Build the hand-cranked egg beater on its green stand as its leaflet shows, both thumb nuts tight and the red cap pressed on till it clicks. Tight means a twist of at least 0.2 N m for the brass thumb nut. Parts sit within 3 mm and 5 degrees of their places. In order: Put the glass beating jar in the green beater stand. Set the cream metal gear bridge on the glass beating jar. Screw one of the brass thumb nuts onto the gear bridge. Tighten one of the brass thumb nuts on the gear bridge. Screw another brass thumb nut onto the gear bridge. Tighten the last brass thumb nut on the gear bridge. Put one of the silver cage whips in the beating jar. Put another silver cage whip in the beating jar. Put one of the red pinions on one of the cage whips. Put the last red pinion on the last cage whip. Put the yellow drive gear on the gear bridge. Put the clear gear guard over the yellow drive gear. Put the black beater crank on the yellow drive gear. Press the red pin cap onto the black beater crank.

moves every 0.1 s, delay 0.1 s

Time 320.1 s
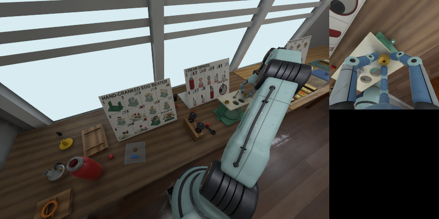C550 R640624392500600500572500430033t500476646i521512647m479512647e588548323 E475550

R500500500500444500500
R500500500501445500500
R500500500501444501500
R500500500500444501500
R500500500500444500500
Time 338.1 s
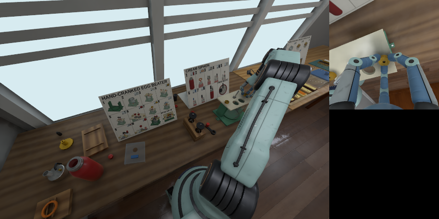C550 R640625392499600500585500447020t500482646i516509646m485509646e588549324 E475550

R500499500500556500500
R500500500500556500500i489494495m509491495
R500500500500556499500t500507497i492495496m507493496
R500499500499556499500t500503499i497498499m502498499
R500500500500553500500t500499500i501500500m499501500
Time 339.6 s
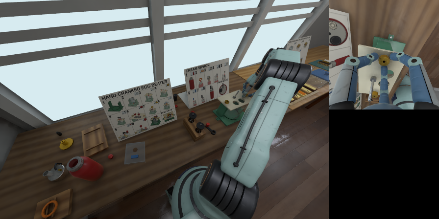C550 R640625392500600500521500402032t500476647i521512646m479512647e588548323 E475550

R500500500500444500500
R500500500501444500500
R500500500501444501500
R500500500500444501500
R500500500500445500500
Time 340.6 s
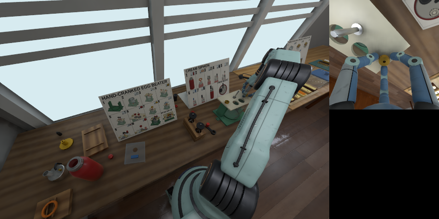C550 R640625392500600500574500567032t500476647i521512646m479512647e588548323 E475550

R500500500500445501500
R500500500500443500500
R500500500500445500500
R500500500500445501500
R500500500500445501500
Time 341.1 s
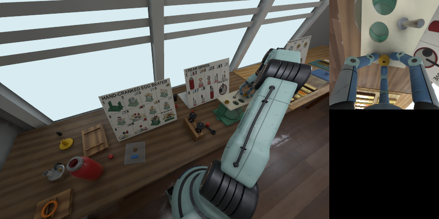C550 R640625392500600500480500598032t500476647i521512646m479512647e588548323 E475550

R500500500500444500500
R500500500501444500500
R500500500501444500500
R500500500500444500500
R500500500500444500500
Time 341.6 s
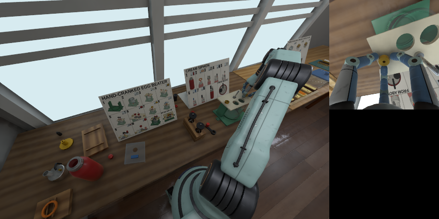C550 R640625392500600500405500531032t500476647i521512646m479512647e588548323 E475550

R500500500500444500500t500505500i496498500m505497500
R500500500500444500500
R500500500500449500500t500505500i496498500
R500500500500467500500t500504500i496498500m504498500
Rt500501500i496498500m501500500
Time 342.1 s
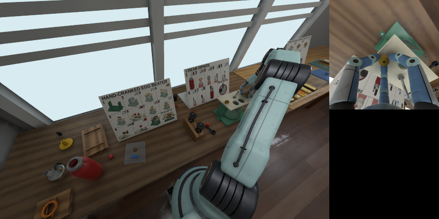C550 R640625392500600500417500444024t500480647i518510646m483510647e588549323 E475550

Rt500505498i496498498m506497497
Rt500511495i489494494m514493493
R499500500500504500500t500513494i487492492m517491491
R499499500500525500500t500515492i484491490m519489488
R500499500500547500500t500516492i482491490m520489488
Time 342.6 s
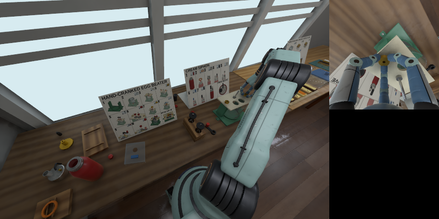C550 R640625392500600500419500441019t500482647i516508646m485509646e588549323 E475550

R500499500500557500500t500517491i480491488m520487487
R500499500500559500500t500520489i476489485m524484483
R499499500500560500500t500522487i473488482m526482480
R499499500500560500500t500523487i472487481m527482479
R500499500499559500500i472488481m528481479
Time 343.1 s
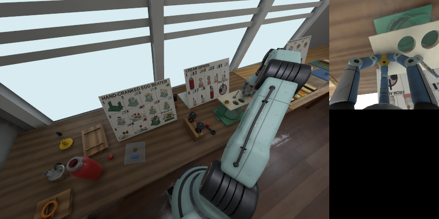C550 R640625392500600500409499541018t500483646i516507645m486509646e588549323 E475550

R500499500499561500500t500523486m528481478
R500499500500561499500
R500499500500558499500
R500499500500551500500i471488480
R500499500500542500500
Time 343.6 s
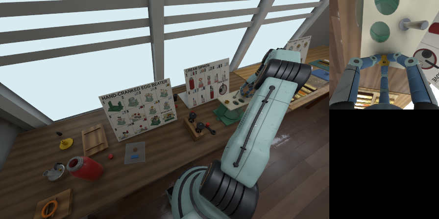C550 R640626392500600500495500600018t500483646i515507645m486509646e588548323 E475550

R500499500500538500500
R500499500500537500500
R500499500500537500500
R500499500500536500500
R500499500500537500500t500518491i477493487m522483484
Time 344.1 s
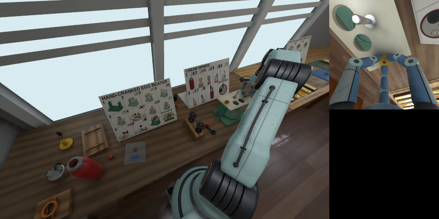C550 R640626392500600500561500579018t500484646i515507645m485509646e588548323 E475550

R500499500500538500500t500516492i479494489m520484486
R500499500500537500500
R500499500500537500500
R500499500500537500500
R500499499500536500500i478494488
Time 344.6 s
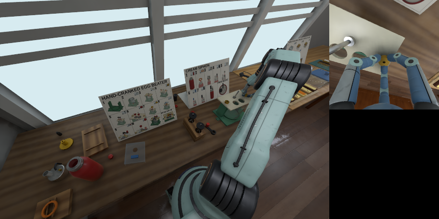C550 R640626392500600500598500521018t500483646i515508645m485509646e588548323 E475550

R500499499500527500500t500519490i475493486m523482483
R500500500500497500500t500521488i472492483m525480480
Rm524479480
hold
hold
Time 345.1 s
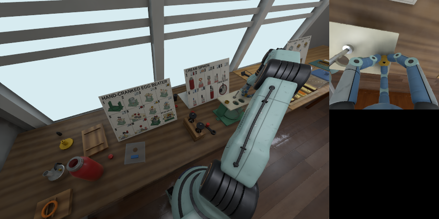C550 R640626392500600500600500504018t500483646i515508645m485509646e588548323 E475550

hold
R500500499500508500500t500522487i472491482m527480478
R500500499500516500500t500523486i470490480m528479477
R500499500500519500500
R500499500500519500500t500523487
R500499500500519500500
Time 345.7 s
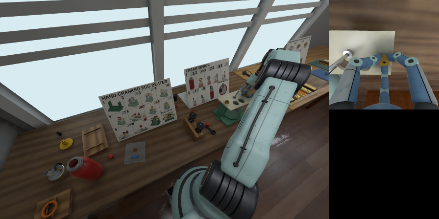C550 R640626392500600500599500487018t500484645i516507645m486510646e588548323 E475550

R500499500500519500500i468493480m526476477
R500499500500514500500
R500499500500509500500
R500500500500498500500t500522487i467495480m525474476
hold
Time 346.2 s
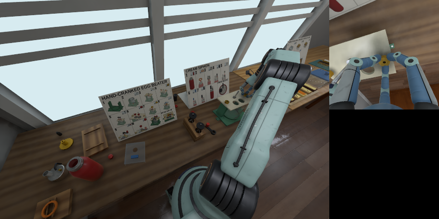C550 R640626392500600500592500461018t500484645i516506645m487512646e588549323 E475550

Ri467496480m524473477
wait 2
Rt500516492i476496487m519480485
Rt500505498i493498497m506494497
Rt500499500i501500500m499501500
Rt500497500i502502500m497501500
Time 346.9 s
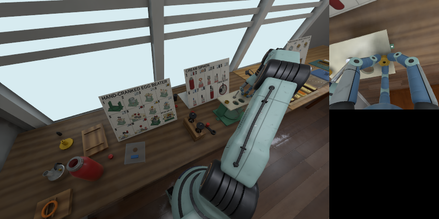C550 R640626392500600500594500465020t500483646i517507646m486512646e588549324 E475550

Rt500495500i503503500m495502500
Rt500492500i505506500m493501500
Rt500494500
Ri502503501m496500500
hold
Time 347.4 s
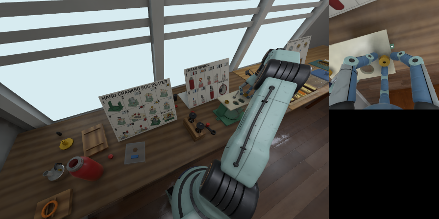C550 R640626392500600500593500464035t500475646i523512646m479514646e588549324 E475550

Rt500500501
Rm500499500
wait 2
R500488499
R498476498502500499500
R493468490510499495500
R486468481516497491500
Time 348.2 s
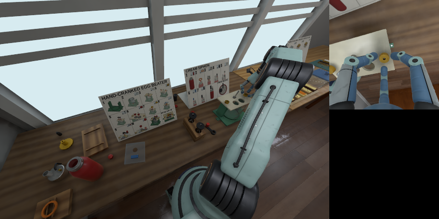C550 R639622392500600500593500464036t500474647i523513647m478513646e587546322 E475550

R476470472520495488500
R469478468521494487500
R463484466520493487500t500497500i502501500m498501500
R455492464516492487500
R449498464511492488500t500496500i503502500m497502500
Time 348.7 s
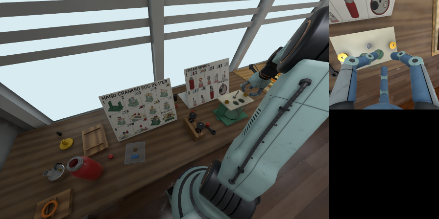C550 R627606379519591537596491472036t500474647i523513647m477513646e565514294 E475550

R445502465506491490500
R446504467502491494500t500497500i503502500m497502500
R447506468498491497500
R446508469494490499500t500497500i503501500m497502500
R445508470490490501500i502501500
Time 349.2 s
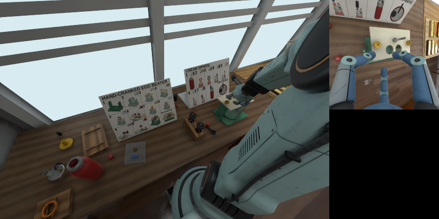C550 R599607361526582551596478486046t500469647i527516647m474515646e545505269 E475550

R447508471487491503500t500498500i502501500m497501500
R447508471484491504500
R449509471481491506500t500497500i502502500m498501500
R449511469477490508500
R452513471476491509500t500497500i503502500m498502500
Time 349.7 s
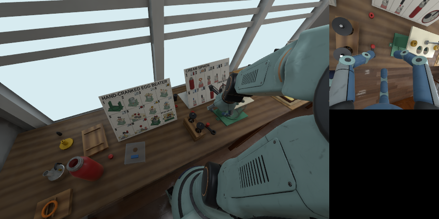C550 R569611344515593534598481508053t500466647i529517647m470517646e539504254 E475550

R459517475477493509500
R470520481480494508500i502501500m498501500
R484520490487497506500
R494516496
R498509499498500501500
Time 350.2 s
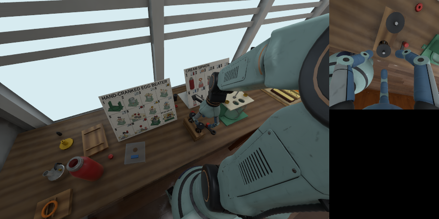C550 R550620332501600502597499524059t500463647i532519647m468519646e541504262 E475550

hold
R500500500
hold
hold
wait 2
R500506502
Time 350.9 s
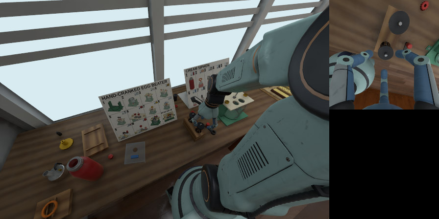C550 R550623331500600500597500524059t500463647i533519647m468519646e541504265 E475550

R501512503
R501514503
R501513503
R500512502
R500511500
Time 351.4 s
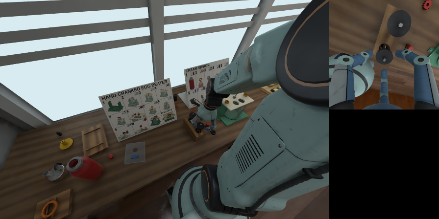C550 R550627332500600500597500524059t500463647i533519647m468519646e542505271 E475550

hold
R500502499
hold
Rt500506500i491494500m509495500
hold
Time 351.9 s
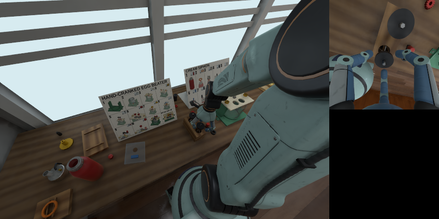C550 R550631333500600500597500524059t500463647i533519647m468519646e542505273 E475550

Rt500506500i495497500m504498500
Rm501499500
Rt500506498i494497498m506497498
Rt500511496i486492494m513492495
Rt500515494i481489491m519489491
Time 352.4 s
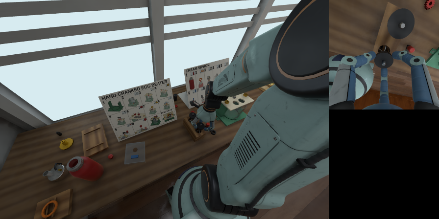C550 R550631333500600500597500524043t500470647i525515647m475515646e542505273 E475550

Rt500513495i483490492m517490492
hold
Rt500513495
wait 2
R500488501
R500474501
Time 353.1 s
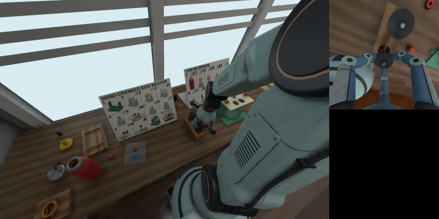C550 R550631333500600500597500524040t500471646i523514646m476514646e542505273 E475550

R500461500
R501455501
R507458504499504500500
R515464509499509500500
R528469519500518500500
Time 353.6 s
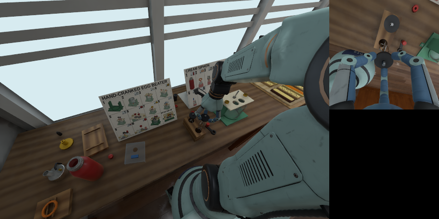C550 R552610334500600500598500520040t500471646i523514646m476514646e541504260 E475550

R540473526500526500500m517489492
R547478530499531500500
R550481532499533500500
R552483534500535500500
R552486533500534500500
